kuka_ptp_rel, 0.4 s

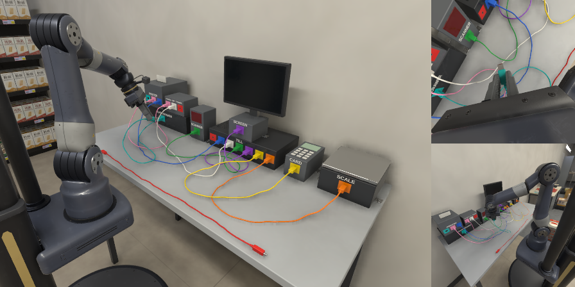R joints -36 11 99 -30 68 91, 412 133 164, 33 -32 -88, -69 -72 0, 15. Torso joints 437. Base. Camera -183 -790 551, 66 61 -44, 67 -74 0

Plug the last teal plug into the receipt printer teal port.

PTP_REL {A1 -7.17, A2 8.32, A3 -13.61, A4 1.19, A5 3.11, A6 -5.58}
GRIP(0.0)
